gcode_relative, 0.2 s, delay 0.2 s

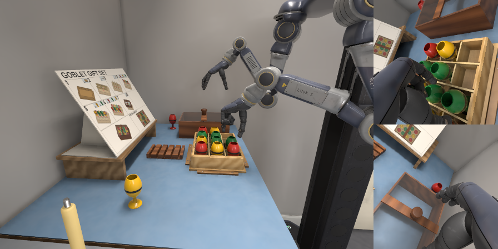R 383 -277 253, 0 0 -100, 100 0 0, 96, tips 15 -12 123, 21 106 124, 4 106 125, -13 107 122, -28 104 102. L 332 33 120, 11 10 -99, -71 70 -1, 40, tips 15 -9 125, 15 -84 126, 7 -44 71, -10 -40 62, -21 -39 56. Base. Camera 440 719 364, 9 -95 -30, -100 -9 -1

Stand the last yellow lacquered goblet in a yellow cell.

T2 G91 G1 X32.8 Y31.1 Z1.5 A0.0 B0.0 C5.9 S40.2
T2 M100 (thumb) 0.0 -1.0 0.0
